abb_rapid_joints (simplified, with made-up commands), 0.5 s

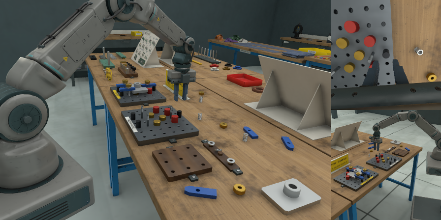R joints -7 47 -4 72 4 61 -65, 685 59 114, 0 1 -100, 93 -37 0, 28. Torso joints 540. Base. Camera -43 -583 460, 65 65 -39, 72 -70 3
MoveAbsJ [-7.4,46.6,-3.8,72.4,3.6,60.9,-65.1], v10, fine, tool0;
g_MoveTo 27.8;
Set_torso [540.3];
Set_base [0.0,0.0,0.0];

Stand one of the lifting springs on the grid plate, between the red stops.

MoveAbsJ [-7.3,47.2,-3.8,71.6,3.7,61.3,-65.2], v10, fine, tool0;
Set_base [10.5,0.0,-0.5];
